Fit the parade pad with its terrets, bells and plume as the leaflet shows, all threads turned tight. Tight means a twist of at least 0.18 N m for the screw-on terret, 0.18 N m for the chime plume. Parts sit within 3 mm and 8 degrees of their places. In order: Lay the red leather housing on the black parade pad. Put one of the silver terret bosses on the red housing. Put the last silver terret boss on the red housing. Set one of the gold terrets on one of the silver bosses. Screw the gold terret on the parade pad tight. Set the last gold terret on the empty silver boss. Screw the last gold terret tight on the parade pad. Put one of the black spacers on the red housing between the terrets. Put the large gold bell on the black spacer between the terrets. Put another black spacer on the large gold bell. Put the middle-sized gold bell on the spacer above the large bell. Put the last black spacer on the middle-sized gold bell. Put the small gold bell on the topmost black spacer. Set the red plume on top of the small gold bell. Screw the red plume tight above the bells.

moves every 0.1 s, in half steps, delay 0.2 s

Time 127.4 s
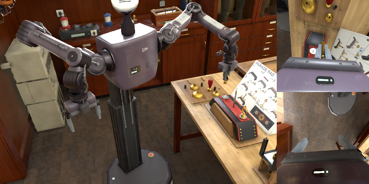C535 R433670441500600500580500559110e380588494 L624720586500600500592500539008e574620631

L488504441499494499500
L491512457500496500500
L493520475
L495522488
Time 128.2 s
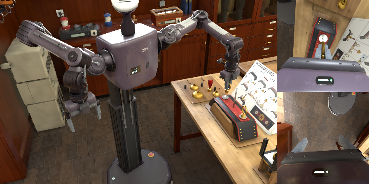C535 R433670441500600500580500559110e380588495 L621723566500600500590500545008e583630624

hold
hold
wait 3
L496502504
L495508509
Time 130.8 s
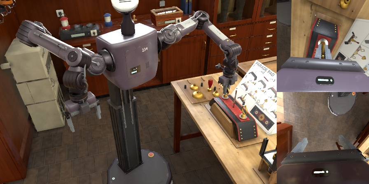C535 R433670441500600500580500559110e380588494 L620732568500600500590500545008e584631623

L497502500500530500500
L497502500500558500500
L497502500500568500500
L497504500500562500540
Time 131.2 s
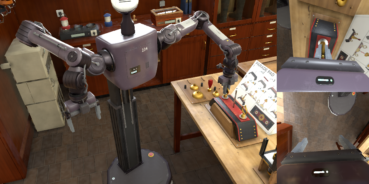C535 R433670441500600500580500559110e380588494 L620732568500600500595500530008e584631623

L497504500500538500540
L497504500500514500540
L496504502500502500540
L499498501500500500536
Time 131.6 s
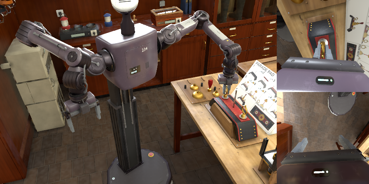C535 R433670441500600500580500559110e380588494 L620733568500600500600500495021e584630623

hold
hold
hold
hold
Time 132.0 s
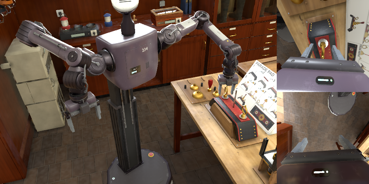C535 R433670441500600500580500559110e380588495 L620733568500600500600500494064e584630623

hold
L511494518500496500500
L526490534500494500500
L536490535500492500500
L542490525500492500500
L544494508500492500500
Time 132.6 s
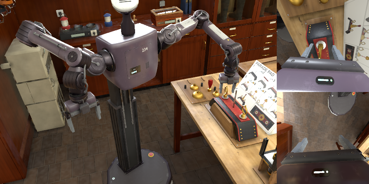C535 R433670441500600500580500559110e380588494 L623732571500600500600500496064e583629624

L542496492500490500500
L533498476500490500500
L519498464499490499500
L502498459500490497500
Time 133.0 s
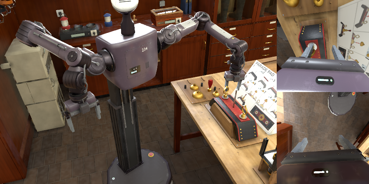C535 R433670441500600500580500559110e380588494 L633731573500600500600500503064e585633621

L485498460501490499500
L467498468500492500500
L457498482500492500500
L452498503500490500500
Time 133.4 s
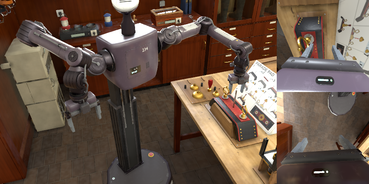C535 R433670441500600500580500559110e380588494 L635731565500600500599500511064e588638617

L453498520500490500500
L464498537500490500500
L480500546500492500500
L498500550500492500500
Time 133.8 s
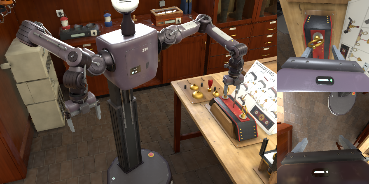C535 R433670441500600500580500559110e380588495 L625731564500600500598500518064e586634620

L511498548500492500500
L530498535500490500500
L541498520500490500500
L542498498500492500500
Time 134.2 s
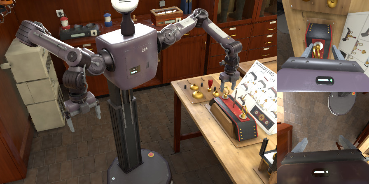C535 R433670441500600500580500559110e380588495 L624731574500600500597500524064e582627625

L536500481500492500500
L527500467500490500500
L512498460499490499500
L492496458500490497500
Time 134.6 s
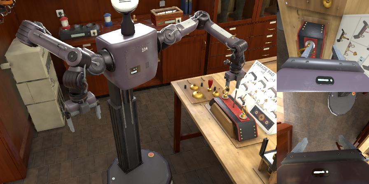C535 R433670441500600500580500559110e380588494 L633731575500600500595500531064e585631622

L474496463501490499500
L460498475500492500500
L451498491500492500500
L453498514500490500500
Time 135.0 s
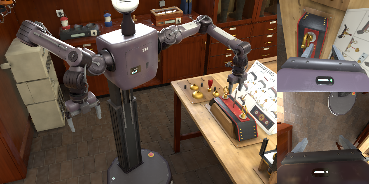C535 R433670441500600500580500559110e380588494 L633731567500600500592500538064e587636619

L459498531500490500500
L473498543500490500500
L486500549500492500500
L505500548500492500500
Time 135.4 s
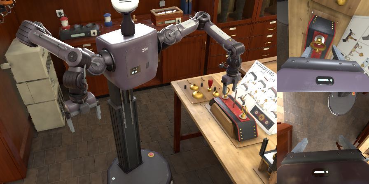C535 R433670441500600500580500559110e380588495 L624731568500600500590500545064e584630622

L523498540500492500500
L537498525500490500500
L541498508500490500500
L538498488500492500500
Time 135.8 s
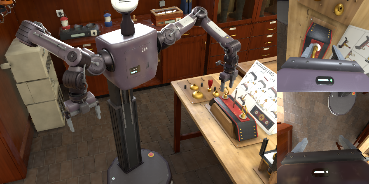C535 R433670441500600500580500559110e380588494 L624731578500600500586500550064e581625625

L533498476500492500500
L534498477
L532498483
L518498465
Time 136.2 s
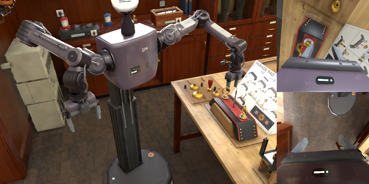C535 R433670441500600500580500559110e380588494 L633731577500600500583500556064e584630622

L500498441
L468498439
L442498454
L428502487
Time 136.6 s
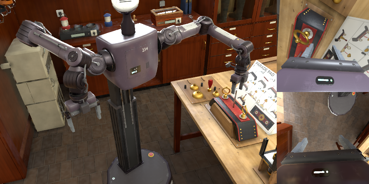C535 R433670441500600500580500559110e380588495 L638731568500600500582500557064e588638617

L429506517
L446506530
L468506530
L487504518
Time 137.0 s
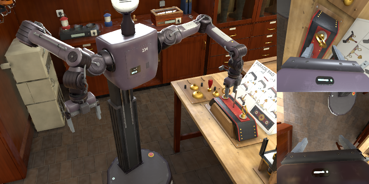C535 R433670441500600500580500559110e380588495 L624732564500600500582500557064e586634620

L497502506
hold
hold
L496498502500500500460
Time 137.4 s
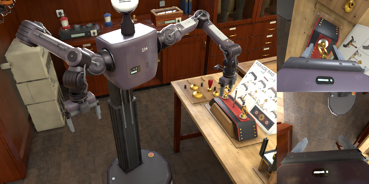C535 R433670441500600500580500559110e380588494 L620733568500600500582500557064e584629622

L496498502500500500460
L499498501500500500460
hold
L499498499500500500460
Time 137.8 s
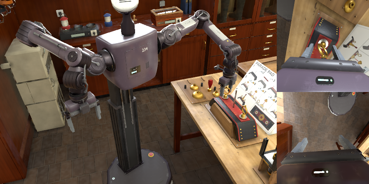C535 R433670441500600500580500559110e380588495 L620733568500600500582500557064e584629623

L497498500499500499460
L499498501499500499470
hold
hold
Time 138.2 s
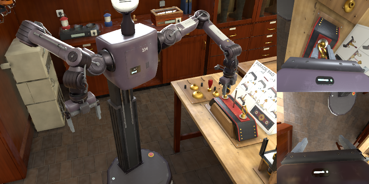C535 R433670441500600500580500559110e380588494 L620733568500600500582500557018e584629623

hold
L497498500500504500500
L499498501500526500500
L499498501500554500500
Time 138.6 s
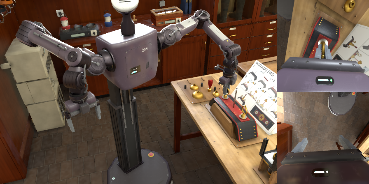C535 R433670441500600500580500559110e380588495 L620733568500600500583500556008e584629623

L499498501500576500500
L499498501501590499500
L499498501501598499500e501506499
L499498501500600500500
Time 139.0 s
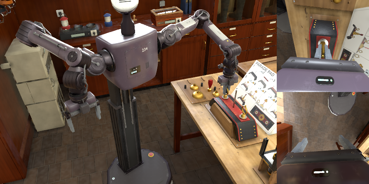C535 R433670441500600500580500559110e380588495 L620733568500600500599500514008e584629622

L499498501500598500500
L499498501500598500500
L499498501500598500500
L499498501500598500500
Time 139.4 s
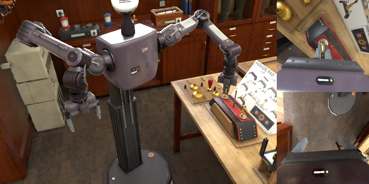C535 R433670441500600500580500559110e380589495 L620733568500600500582500443008e584629622

L499498501500598500500
L499498501500598500500
L499496501500598500500
L499496501500598500500
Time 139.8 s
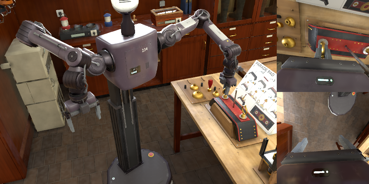C535 R433670441500600500580500559110e380589495 L620733568500600500521500402008e584628622

L499496501500598500500e500508503
L499496501500598500500
L499496501500600500500
L499496501500594500500
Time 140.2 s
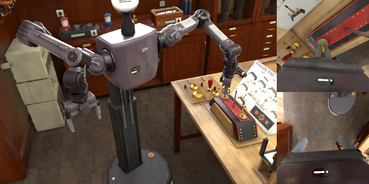C535 R433670441500600500580500559110e380588494 L620733568500600500448500414008e584628622

L499496501500566500500
L497496500500538500500
L497496500500526500500
L497496500500522500500
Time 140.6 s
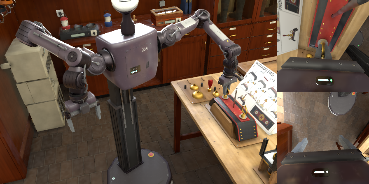C535 R433670441500600500580500559110e380588494 L620733568500600500410500457008e584628622

L499496501500522500500
L499496501500524500500
L499496501500532500500
L499496501500536500500
